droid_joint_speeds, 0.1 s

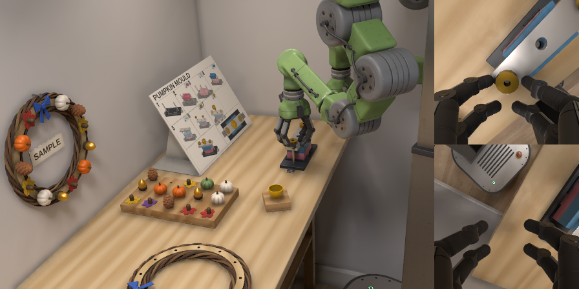R joints -23 -60 67 105 122 146 98, 271 -118 105, 0 0 -100, 69 72 0, 46, tips 18 -31 147, 18 31 147, -18 31 146, -18 -31 147. L joints -27 -56 81 81 130 135 -144, 319 73 94, 0 0 -100, -52 -85 0, 35, tips 19 26 147, 18 -25 147, -18 -14 143, -18 15 143. Torso joints 738. Base. Camera -492 1274 818, 62 -65 -44, -75 -65 -9

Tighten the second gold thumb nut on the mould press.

[0.00, 0.00, 0.00, 0.00, 0.00, 0.00, 0.00, 0.64, 0.000, 0.000, 0.000, 0.000, 0.000, 0.000, 0.000, 0.000, 0.000, 0.000, 0.000, 0.000, -0.13, 0.33, -0.40, 0.23, -0.23, 0.32, 2.00, 0.71, 0.000, 0.000, 0.000, 0.000, 0.000, 0.000, 0.000, -0.015, 0.000, 0.000, 0.014, -0.001, 0.000, 0.000, 0.000, 0.00]
